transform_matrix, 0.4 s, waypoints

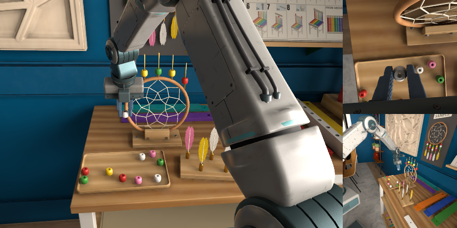R 688 -93 170, 23 -11 -97, -45 -89 0, 20. Base. Camera -22 242 590, 71 -52 -48, -56 -82 5
matrix: 0.866 -0.447 0.225 0.688 -0.433 -0.894 -0.112 -0.093 0.252 0.000 -0.968 0.170; gripper: 0.020
base: 0.000 0.000 0.000

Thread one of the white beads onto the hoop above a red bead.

matrix: 0.866 -0.448 0.223 0.706 -0.435 -0.894 -0.108 -0.111 0.248 -0.003 -0.969 0.264; gripper: 0.010
